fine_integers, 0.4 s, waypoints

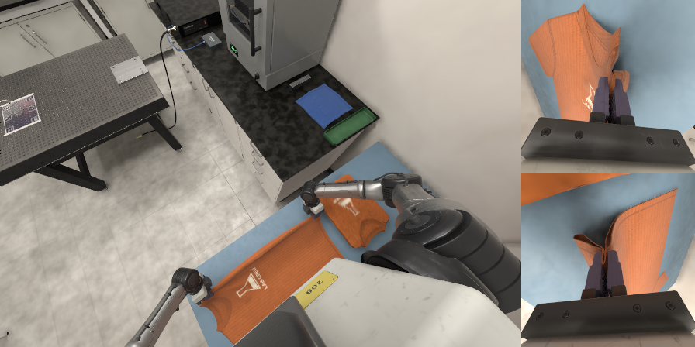R 146 -332 105, -59 1 -81, -81 2 59, 5. L 158 281 105, -59 1 -81, 81 -2 -59, 5. Base. Head -35 69. Camera 206 -32 1009, 30 -21 -93, -58 -82 0
14579,-33186,10491,18391,-18883,-6127,461,15815,28063,10464,-18757,-18413,6027,453,0,0,0,-6130,12000

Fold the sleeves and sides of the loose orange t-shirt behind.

18133,-33340,7404,18778,-19155,-5565,0,19434,28012,7362,-19090,-18723,5543,0,2,26,0,-6129,11999
